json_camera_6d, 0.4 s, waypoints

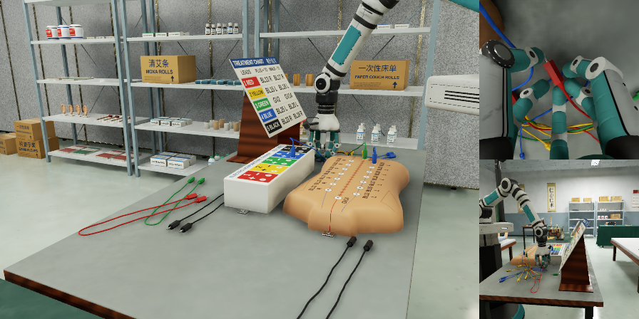R 303 -19 1398, 1 97 25, 28 -25 93, 31, tips 0 -41 147, 20 -6 147, 9 11 146, -8 12 147, -20 -6 147. Base. Camera 395, -1 -96 -27
{"arm": {"position": [0.303, -0.019, 1.398], "rotation": [-0.960, -0.066, 0.273, 0.281, -0.246, 0.928], "gripper": 0.031, "thumb": [0.000, -0.041, 0.147], "index": [0.020, -0.006, 0.147], "middle": [0.009, 0.011, 0.146], "ring": [-0.008, 0.012, 0.147], "little": [-0.020, -0.006, 0.147]}, "base": [0.000, 0.000, 0.000]}

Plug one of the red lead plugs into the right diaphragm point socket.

{"arm": {"position": [0.303, -0.019, 1.398], "rotation": [-0.960, -0.061, 0.275, 0.281, -0.191, 0.940], "gripper": 0.023, "thumb": [0.000, -0.035, 0.147], "index": [0.015, -0.004, 0.147], "middle": [0.006, 0.007, 0.146], "ring": [-0.005, 0.008, 0.147], "little": [-0.014, -0.004, 0.147]}, "base": [0.000, -0.001, 0.000]}
